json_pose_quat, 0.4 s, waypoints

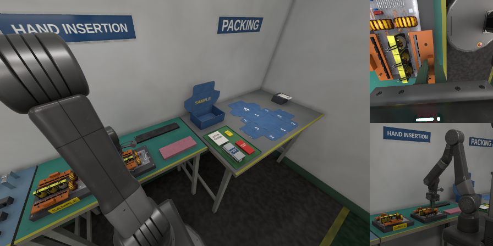R 394 25 103, 0 0 -100, -100 1 0, 11. Base. Camera -96 -45 701, 67 -41 -62, -52 -85 0
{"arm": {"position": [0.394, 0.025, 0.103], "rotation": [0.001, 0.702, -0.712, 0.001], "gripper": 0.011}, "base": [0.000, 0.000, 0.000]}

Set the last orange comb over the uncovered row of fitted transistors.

{"arm": {"position": [0.394, 0.025, 0.101], "rotation": [0.001, 0.703, -0.711, 0.001], "gripper": 0.000}}
